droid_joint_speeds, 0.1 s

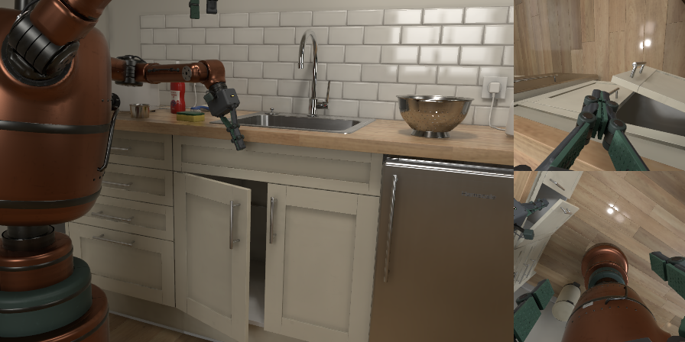R joints 140 54 -93 83 -47 101 -123, 460 -45 1247, 0 0 -100, 4 -100 0, 138. L joints 65 65 -56 118 79 -64 93, 635 142 869, 25 -41 -88, -39 79 -48, 0. Torso joints 306. Camera 120 -1316 1124, 36 91 -22, 93 -36 2

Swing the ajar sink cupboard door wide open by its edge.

[0.04, 0.09, -0.06, 0.11, 0.03, -0.03, -0.01, 0.00, 0.31, -0.38, -0.39, -0.19, -0.32, -0.62, 0.21, 1.00, 0.002]
